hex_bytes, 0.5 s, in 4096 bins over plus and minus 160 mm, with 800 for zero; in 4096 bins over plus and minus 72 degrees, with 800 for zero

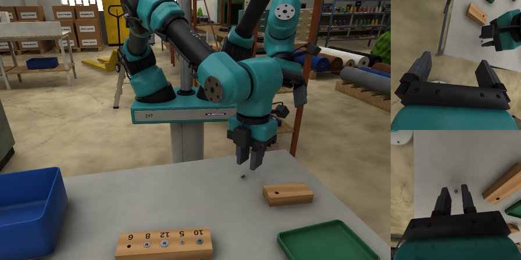R 122 327 525, 1 100 1, 73 -1 -68, 25. L 238 233 682, -2 73 -69, -93 -27 -26, 94. Camera 369, 0 43 90, 100 1 0

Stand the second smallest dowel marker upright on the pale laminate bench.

8097FC8848037F87F9BCF800800800800800800000
